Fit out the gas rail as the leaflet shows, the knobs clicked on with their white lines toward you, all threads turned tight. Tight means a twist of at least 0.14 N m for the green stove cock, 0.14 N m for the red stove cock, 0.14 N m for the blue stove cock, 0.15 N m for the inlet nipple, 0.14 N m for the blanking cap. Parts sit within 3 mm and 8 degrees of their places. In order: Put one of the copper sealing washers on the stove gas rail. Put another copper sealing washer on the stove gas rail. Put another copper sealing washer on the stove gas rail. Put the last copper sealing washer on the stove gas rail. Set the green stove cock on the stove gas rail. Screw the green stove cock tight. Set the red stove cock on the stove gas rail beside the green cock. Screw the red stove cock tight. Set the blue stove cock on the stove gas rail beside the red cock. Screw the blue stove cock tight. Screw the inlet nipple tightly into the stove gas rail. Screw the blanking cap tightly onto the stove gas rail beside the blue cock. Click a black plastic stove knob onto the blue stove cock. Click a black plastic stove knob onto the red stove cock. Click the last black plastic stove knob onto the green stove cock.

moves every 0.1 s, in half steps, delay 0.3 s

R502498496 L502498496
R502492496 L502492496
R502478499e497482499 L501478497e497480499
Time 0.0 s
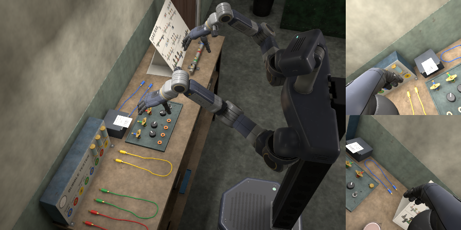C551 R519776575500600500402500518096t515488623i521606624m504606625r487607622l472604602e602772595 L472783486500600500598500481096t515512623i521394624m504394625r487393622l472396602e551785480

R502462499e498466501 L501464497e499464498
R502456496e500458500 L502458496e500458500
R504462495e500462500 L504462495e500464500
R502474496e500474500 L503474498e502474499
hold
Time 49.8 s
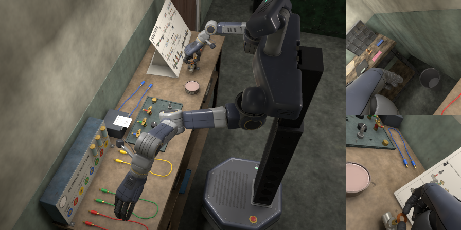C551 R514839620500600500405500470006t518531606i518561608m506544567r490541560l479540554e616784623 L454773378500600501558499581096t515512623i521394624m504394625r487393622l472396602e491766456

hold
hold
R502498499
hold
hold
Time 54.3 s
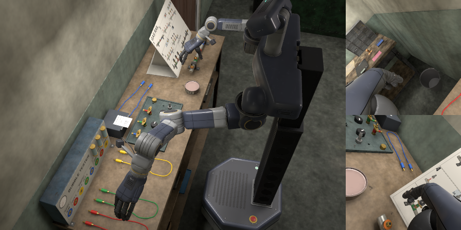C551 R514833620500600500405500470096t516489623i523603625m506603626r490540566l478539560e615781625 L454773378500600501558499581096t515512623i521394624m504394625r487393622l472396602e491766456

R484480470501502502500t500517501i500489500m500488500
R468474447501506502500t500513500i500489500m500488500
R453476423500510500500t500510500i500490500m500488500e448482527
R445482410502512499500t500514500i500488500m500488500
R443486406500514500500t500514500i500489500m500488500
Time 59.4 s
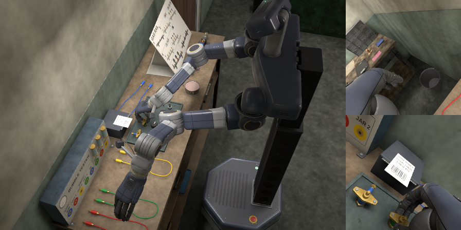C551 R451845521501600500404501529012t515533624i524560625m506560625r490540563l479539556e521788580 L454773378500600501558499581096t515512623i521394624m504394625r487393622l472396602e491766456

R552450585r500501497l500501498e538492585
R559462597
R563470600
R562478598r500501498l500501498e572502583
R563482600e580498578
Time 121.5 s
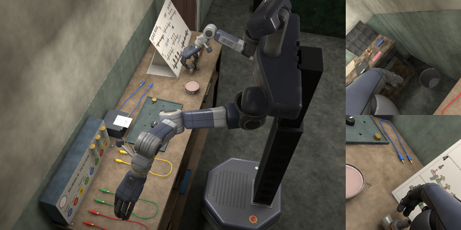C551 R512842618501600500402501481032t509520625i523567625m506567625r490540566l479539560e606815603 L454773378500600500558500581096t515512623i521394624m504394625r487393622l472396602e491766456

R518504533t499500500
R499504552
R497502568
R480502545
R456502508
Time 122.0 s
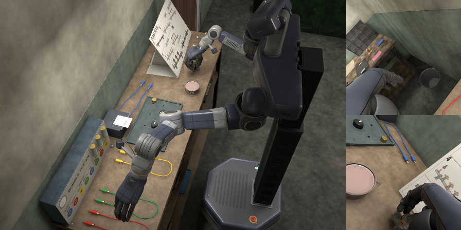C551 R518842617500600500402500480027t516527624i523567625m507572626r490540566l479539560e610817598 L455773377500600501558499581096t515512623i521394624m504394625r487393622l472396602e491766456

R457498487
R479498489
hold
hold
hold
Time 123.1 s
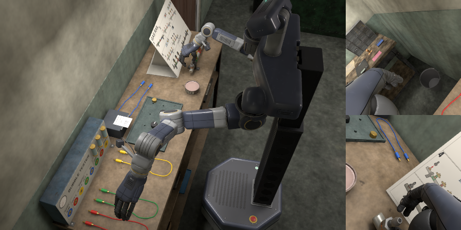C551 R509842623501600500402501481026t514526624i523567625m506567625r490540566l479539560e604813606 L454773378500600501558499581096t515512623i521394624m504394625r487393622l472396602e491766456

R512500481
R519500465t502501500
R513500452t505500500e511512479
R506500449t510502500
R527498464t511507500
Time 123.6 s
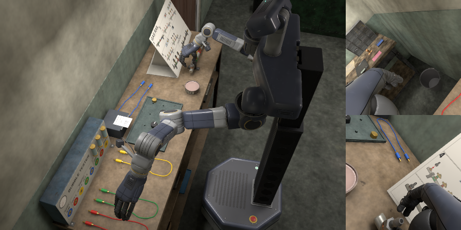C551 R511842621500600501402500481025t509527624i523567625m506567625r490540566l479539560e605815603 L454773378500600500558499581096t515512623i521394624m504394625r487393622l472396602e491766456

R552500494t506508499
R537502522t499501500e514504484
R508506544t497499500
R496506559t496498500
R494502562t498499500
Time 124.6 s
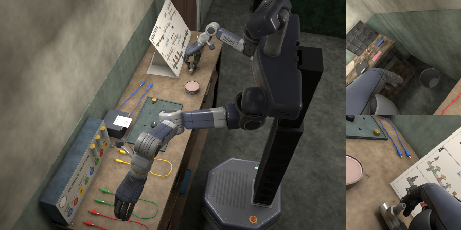C551 R514843625501600500402501481026t515526624i524568625m506567625r490540566l479539560e606815603 L454773378500600501558499581096t515512623i521394624m504394625r487393622l472396602e491766456

R506498452t507503500e507510481
R527498467t508507500
R552500494t505508499
R539502521t500502500
R510506543t498500500
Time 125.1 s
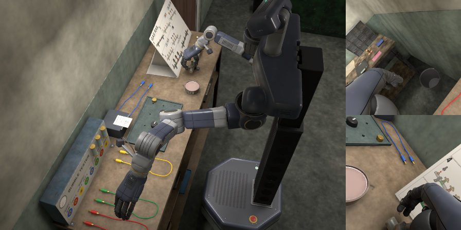C551 R512843615501600500402501481031t513521625i523567625m506567625r490540566l479539560e606817600 L455772378500600500558500581096t515512623i521394624m504394625r487393622l472396602e491766456

R496504559m500499500
R493502561t499499500m499495499
R471500534m499493498
R456500497m500498499
R485500472
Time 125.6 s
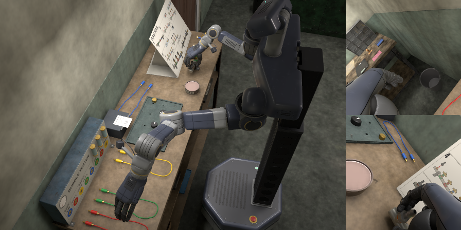C551 R517843621501600499402500480029t515527624i525572626m507570626r490540566l479539560e608815601 L454773377500600501558499581096t515512623i521394624m504394625r487393622l472396602e491766456

R524498467
R528496476
hold
Rm500501501
hold
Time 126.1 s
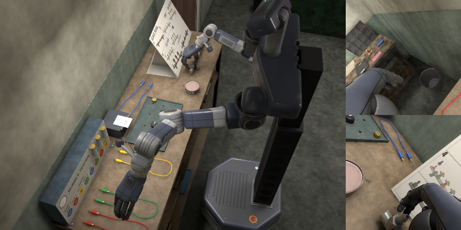C551 R514843620501600500402501481026t514526624i523567625m507567625r490540566l479539560e606816601 L454773378500600500558499581096t515512623i521394624m504394625r487393622l472396602e491766456

hold
hold
R504498500500544500500
R502498499500582500500t500504500i500496500m500495500
R499494498500560500500t500505500m500494500
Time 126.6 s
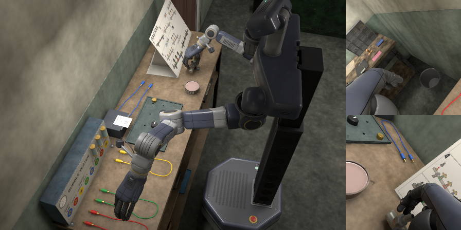C551 R515843619501600500402501481026t515526624i523567625m507568626r490540566l479539560e607817599 L454773378500600501558499581096t515512623i521394624m504394625r487393622l472396602e491766456

R500496500500522500500t500505500i500496500m500494499
Rt500499500i500495500m500499499e492506491
hold
R502500499i500495500
Rt501508498i500498499m500496499r500500499
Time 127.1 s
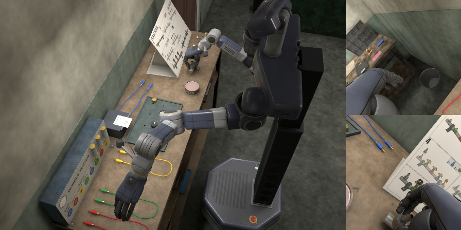C551 R515842619501600499402501521019t515529625i523563625m507564626r490540566l479539560e605823590 L454773377500600501558499581096t515512623i521394624m504394625r487393622l472396602e491766456

Rt502519495i499493497m499491497r500500497l500500498
Rt503527491i498489495m499488495
Rt502521493i498490496m499491496r500500497l501500497
Rm500491496r500500497
Rr500500497l501501497
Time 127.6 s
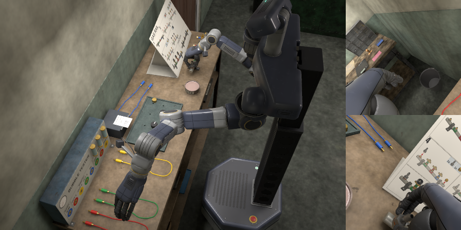C551 R515843619501600499402501521014t515531624i524560625m506561625r490540564l479539558e605823588 L454773378500600501558499581096t515512623i521394624m504394625r487393622l472396602e491766456

Rr500500497
hold
Rr500501497l500500498
hold
R502498499500502500500
R503498501501518502500t503520493r499501498l500501498e481518469
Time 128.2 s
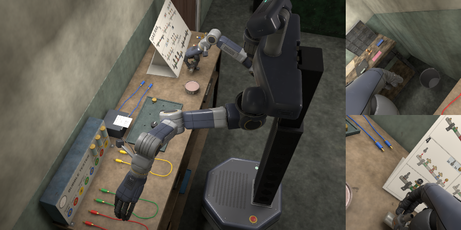C551 R515843619501600499402501521014t514531624i524560625m506561625r490540560l479540554e605823588 L454773378500600501558499581096t515512623i521394624m504394625r487393622l472396602e491766456

R504498500501534502500e461532437
R504498500500542500500t504522492i498489496e454530429
R504498500500542500500t505524491i498488496m499489495r500501499l500501499e456522436
R507498500502542499500t506527489i497487495m499487494r500502499e464514445
R507498500502544499500t507528489i497487495m499485493
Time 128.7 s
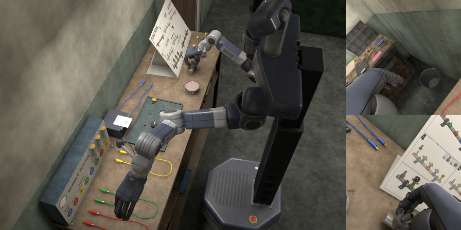C551 R515843619500600499407500537014t513532624i524560625m507562625r490542557l478541551e598829577 L454773378500600500558499581096t515512623i521394624m504394625r487393622l472396602e491766456

R508498502500544500500t508527489
R509500504500542500500t505524490m499483492
R509500504501542497500
R510498505501542497500m498481491
R510498505500528500500
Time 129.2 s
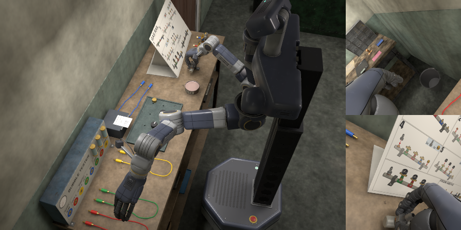C551 R515843618500600499427500568011t514535623i524558625m507564625r490543556l478542551e593831568 L454773377500600501558499581096t515512623i521394624m504394625r487393622l472396602e491766456

Rt508522491m497479491
hold
hold
R509500506501470497500t504512496i499495498m499489496
R506500506501442497500t499500500i500499500m501500500
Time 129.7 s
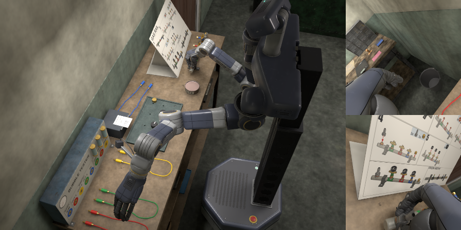C551 R514843618499600499447500585010t512536623i524557624m508565626r490543556l478542551e592831569 L454773378500600501558499581096t515512623i521394624m504394625r487393622l472396602e491766456

R506498506500456500500t499499500i500501500m501502500
R506500506500480500500t498498500i500502500m500503500
R503502505500474500500t498497499i499503499m500504499
R502500503500454500500t499493500i500507500m500506500r500499502l500499501e500498519
R502500503500442500500t500492500i499508500m499502500r500496504l501498505
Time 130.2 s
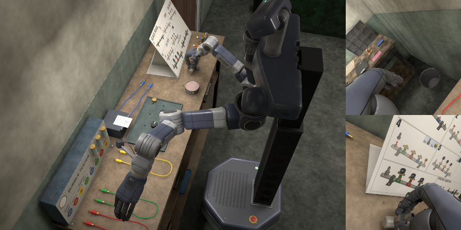C551 R515842618500600500426500567014t514533624i525559625m508566626r490543556l478542551e592831568 L455773378500600501558499581096t515512623i521394624m504394625r487393622l472396602e491766456

R501500502500444500500t502502501i499499501m498495500r500497510l501497509
R503500501500466500500t502503501i499497501m498494500
Rt502504501i500496500m499494500l500500504
Rt501504500i500494500m500495500
R500498500t501504500i500494500m500495500
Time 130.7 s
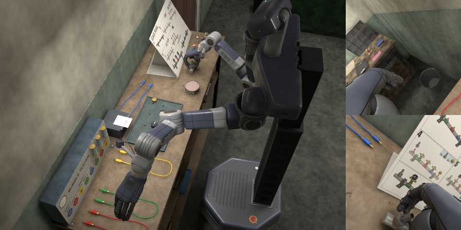C551 R515843619501600500406501533027t513526624i524567625m507569625r490540561l479539556e594830574 L454773378500600501558499581096t515512623i521394624m504394625r487393622l472396602e491766456

Rt501500500i500496500m500499500
Rt501512497i499495498m500495498r500500499l500500499
Rt503523492i498491496m500491495r500500497l501500497
Rt503527489i498489495m499489494
Rm499490495r500500497l501501497
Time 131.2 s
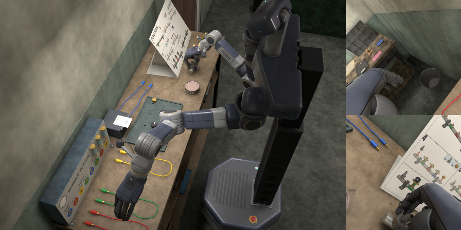C551 R515843619501600500404501528017t515529625i524560626m506563626r490540566l478539560e594830575 L454773378500600501558499581096t515512623i521394624m504394625r487393622l472396602e491766456

Rt504528489i498486495m499488495r500500497
Rt504529488i497485494m500488495l500500498
Rr500500497l500500498
Rl500500498
R502498499500502500500r500501497l500501498
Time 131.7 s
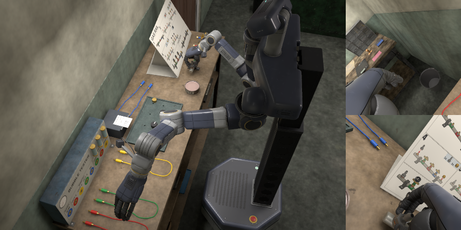C551 R515843619501600500404501528013t514532624i524560625m505560624r490540561l479540555e594830575 L454773378500600501558499581096t515512623i521394624m504394625r487393622l472396602e491766456

R504498500500516500500
R504498500500530500500t505529488r500501498l500501498
R506498499500538500500
R507498500500540500500
R507498500500538500500t508528488m499486494r500501499l500501499
R505498501500538500500
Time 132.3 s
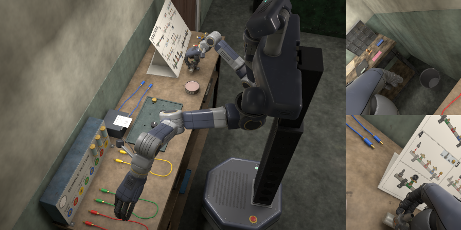C551 R515843619501600500410501543013t512533624i523560625m506561625r490541557l478541552e592831570 L454773378500600501558499581096t515512623i521394624m504394625r487393622l472396602e491766456

R507498503500540500500t511528489m500484493r500502499
R509498504500540500500
R509498504502540499500
R509498504501538497500t507525489m498481492
R510498505499524498500
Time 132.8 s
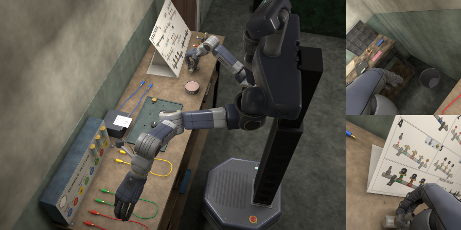C551 R515843618500600499428500569012t509534623i523559625m506563626r490542556l478542551e591831566 L454773378500600501558499581096t515512623i521394624m504394625r487393622l472396602e491766456

R511498507500510500500m497479490
R513498506
hold
R511498507501498497500t506519493i498491497m501484494
R509498506499472498500t502506498i500497499m501495498
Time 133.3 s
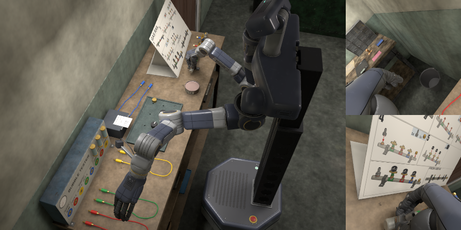C551 R514843618499600499446500584010t513536623i523558624m506565626r490543556l478542551e590831568 L454773378500600501558499581096t515512623i521394624m504394625r487393622l472396602e491766456

R507492507499450498500t500499500i500501500m500501500
R506464506500462500500t499498500i500502500m499502500
R501436502t498500500i499499499m500501500e505484584
R479440478500494500500t499497500i500501500m500502500r500500501l500500501e494480590
R455458453499494498500t500488500i500511500m501510499r500498504l500498503
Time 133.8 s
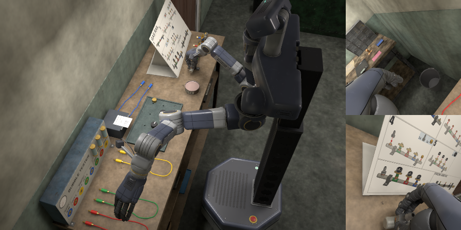C551 R515841618500600499428501570014t515534624i524561625m505565626r490543556l478542551e591831570 L454773378500600501558499581096t515512623i521394624m504394625r487393622l472396602e491766456

R434476430500488500500t501487500i500513500m501508499r500499503l501498505
R424488418500484500500i500510500m501504499r500498506l500499503
R420496411500480500500t501496501l501498503
R420500411500478500500r499500504l501498503e437476539
R421506413498476501500r500500502l501499504e434474531
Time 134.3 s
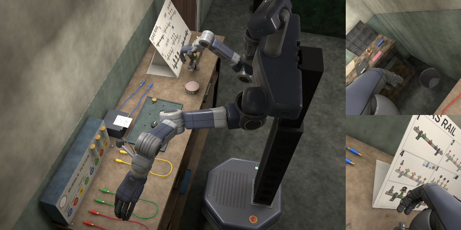C551 R504829607501600500422501563034t514523624i523571625m506574625r490542559l478540555e584826589 L454773378500600501558499581096t515512623i521394624m504394625r487393622l472396602e491766456

R419510414498474501500r500500502e430474519
R419512414499476503500r500500502e428474509
R421516413499478503500e427474500
R422526414498480501500r500500501e431476491
R429534422498482501500e437480482
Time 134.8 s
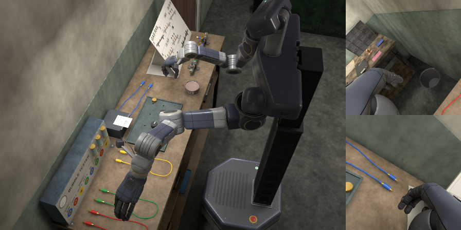C551 R483830585501600500411501546037t515520625i524573625m506573625r490540564l479539559e569820596 L454773378500600501558499581096t515512623i521394624m504394625r487393622l472396602e491766456

R450542446499488503500e465492481
R474544473499494503500
R493530493
hold
hold
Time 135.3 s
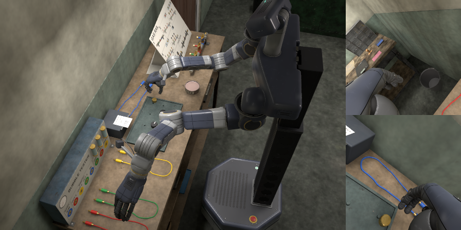C551 R462840563501600500405501530037t515520625i524573625m506573625r490540566l479539559e552815592 L454773377500600501558499581096t515512623i521394624m504394625r487393622l472396602e491766456

hold
hold
hold
hold
R502498503
hold
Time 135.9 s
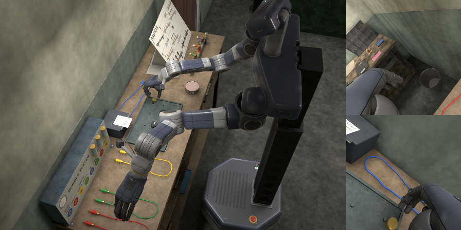C551 R462842562501600500405501530037t515520625i524573625m506573625r490540566l479539559e552815592 L454773378500600501558499581096t515512623i521394624m504394625r487393622l472396602e491766456

hold
hold
R503520501
R503540501501498502500
R503544501
R503536501t500506499i500497500m500496500
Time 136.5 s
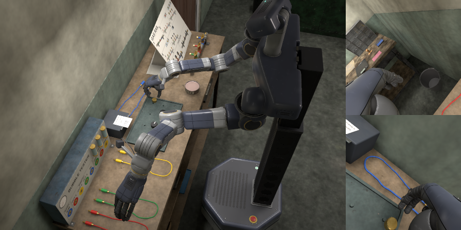C551 R462844562500600499405501530037t515520625i524573625m506573625r490540566l479539559e553816592 L454773378500600501558499581096t515512623i521394624m504394625r487393622l472396602e491766456

R503522501
Rt500505500i500496501m500496501
R503500501t500503500i500497500m500496500
Rt500503500i500495500m500495500
Rt500504500i500495500m500495500
